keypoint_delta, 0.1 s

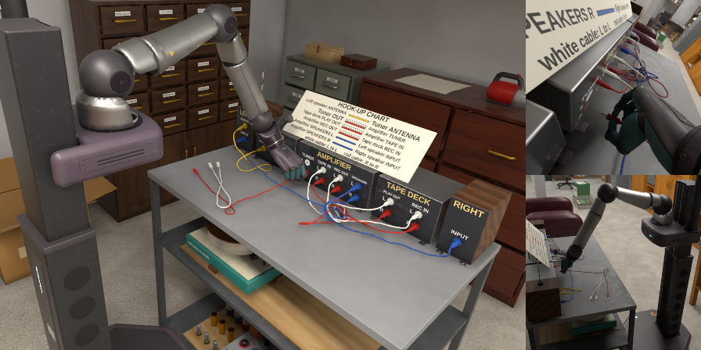R 151 671 1270, 19 97 18, 69 0 -72, 0, tips 18 35 106, 19 56 108, 7 45 63, -10 43 56, -22 42 51. Base. Camera 697, 3 46 89, 100 -6 0

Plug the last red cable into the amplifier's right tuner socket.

R507501506502499496496499503t501507497i501494497m500500500r500500500l500500500 B500500500
